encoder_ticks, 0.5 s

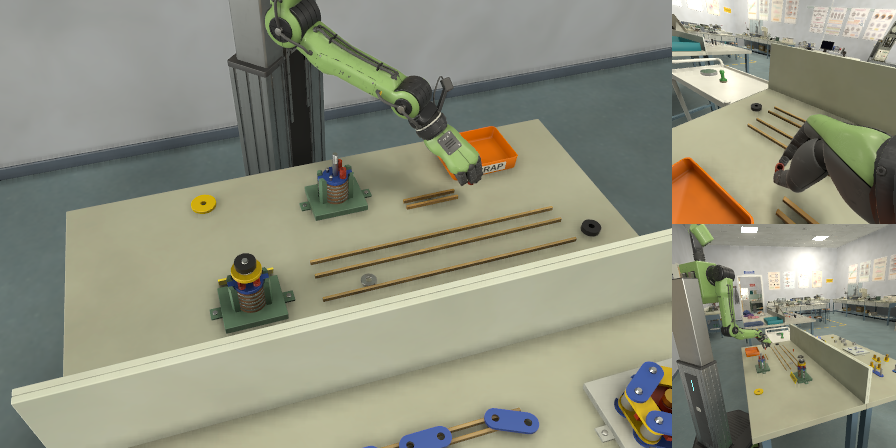R joints -8 0 84 -32 37, 459 -139 871, 20 36 -91, 88 -48 0, 1, tips 15 36 125, 16 60 125, 6 44 68, -10 42 60. Torso joints 937. Base. Camera 700 -1133 1749, -35 60 -72, 87 49 -1
1960,2050,3000,1679,2471,1,15,36,125,16,60,125,6,44,68,-10,42,60,937,0,0,2048

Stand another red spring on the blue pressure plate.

1756,2148,3270,1615,2576,0,15,44,122,17,52,123,6,44,66,-10,43,58,937,0,0,2048
